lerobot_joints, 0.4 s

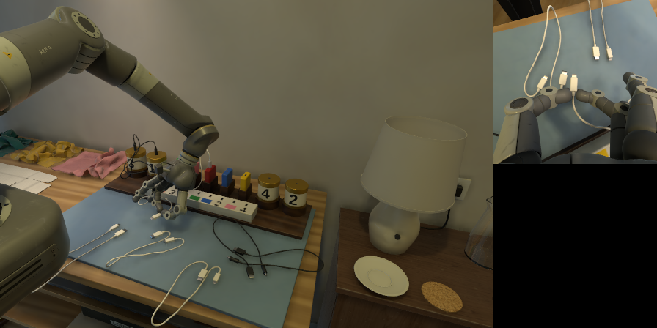R joints -25 77 -40 80 -93 -94 104, 553 73 69, -45 29 -84, 40 91 11, 5, tips 0 -17 159, 30 94 176, 0 11 161, -30 101 174. Torso joints 975. Base. Camera -74 -423 627, 84 30 -45, 36 -93 4
{"j1.pos": -25.3, "j2.pos": 76.6, "j3.pos": -40.2, "j4.pos": 80.2, "j5.pos": -93.1, "j6.pos": -93.8, "j7.pos": 104.2, "grip.pos": 3, "thumb_x.pos": 0.0, "thumb_y.pos": -17.3, "thumb_z.pos": 158.7, "index_x.pos": 30.3, "index_y.pos": 94.1, "index_z.pos": 176.4, "middle_x.pos": 0.0, "middle_y.pos": 11.2, "middle_z.pos": 160.5, "ring_x.pos": -30.3, "ring_y.pos": 101.0, "ring_z.pos": 173.5, "t1.pos": 975.3, "forward.pos": 0.0, "left.pos": 0.0, "turn_left.pos": 0.0}

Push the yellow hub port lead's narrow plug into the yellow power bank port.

{"j1.pos": -25.6, "j2.pos": 76.2, "j3.pos": -40.7, "j4.pos": 80.6, "j5.pos": -92.8, "j6.pos": -94.2, "j7.pos": 103.6, "grip.pos": 0, "thumb_x.pos": 0.0, "thumb_y.pos": -11.8, "thumb_z.pos": 155.1, "index_x.pos": 30.3, "index_y.pos": 94.4, "index_z.pos": 176.3, "middle_x.pos": 0.0, "middle_y.pos": 2.7, "middle_z.pos": 155.9, "ring_x.pos": -30.3, "ring_y.pos": 95.1, "ring_z.pos": 175.9, "t1.pos": 975.7, "forward.pos": 0.0, "left.pos": 0.0, "turn_left.pos": 0.0}
